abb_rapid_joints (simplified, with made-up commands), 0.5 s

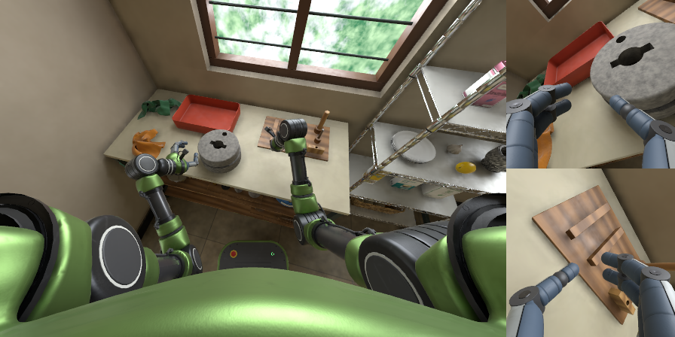R joints -11 13 109 14 -106 52, 626 -130 142, 68 -16 -71, 49 -63 60, 28, tips 0 -23 146, 12 22 147, -12 22 146. L joints 26 -4 126 44 -105 17, 537 284 176, 88 -12 -46, -40 -70 -59, 47, tips 0 33 145, 12 -32 146, -12 -32 147. Torso joints 567. Base. Camera 99 1 795, 49 0 -87, 0 -100 0
T_ROB_R: MoveAbsJ [-10.7,13.5,109.0,14.5,-106.4,52.5], v10, fine, tool0;
T_ROB_R: g_MoveTo 27.9;
T_ROB_R: Set_thumb [0.0,-23.2,145.6];
T_ROB_R: Set_index [11.5,21.7,146.6];
T_ROB_R: Set_middle [-11.5,22.0,146.3];
T_ROB_L: MoveAbsJ [25.8,-4.5,126.4,43.8,-105.5,16.8], v10, fine, tool0;
T_ROB_L: g_MoveTo 47.1;
T_ROB_L: Set_thumb [0.0,32.6,145.2];
T_ROB_L: Set_index [11.5,-31.6,146.5];
T_ROB_L: Set_middle [-11.5,-31.5,146.5];
Set_torso [567.1];
Set_base [0.0,0.0,0.0];

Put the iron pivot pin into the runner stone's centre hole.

T_ROB_R: MoveAbsJ [-0.3,22.9,98.2,22.7,-108.8,69.3], v200, fine, tool0;
T_ROB_R: g_MoveTo 28.0;
T_ROB_R: Set_thumb [0.0,-23.4,145.7];
T_ROB_R: Set_index [11.5,22.0,146.7];
T_ROB_R: Set_middle [-11.5,21.7,146.2];
T_ROB_L: MoveAbsJ [21.9,-3.9,129.8,47.5,-103.6,47.9], v40, fine, tool0;
T_ROB_L: g_MoveTo 47.3;
T_ROB_L: Set_thumb [0.0,32.9,145.2];
T_ROB_L: Set_index [11.5,-31.0,146.4];
T_ROB_L: Set_middle [-11.5,-30.9,146.4];
Set_base [0.1,0.0,0.0];
